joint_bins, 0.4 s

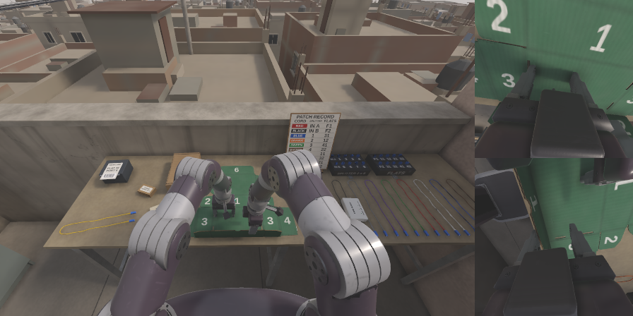R joints -17 30 42 86 10 20 -83, 422 -66 71, 2 7 -100, 100 0 2, 60. L joints -17 62 13 76 0 28 17, 504 54 15, 1 0 -100, 0 -100 0, 71. Torso joints 775. Base. Camera 21 -1 835, 72 -1 -69, -1 -100 0

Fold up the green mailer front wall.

147 170 118 77 167 153 78 150 128 128 128 128 128 128 128 193 128 128 128 128
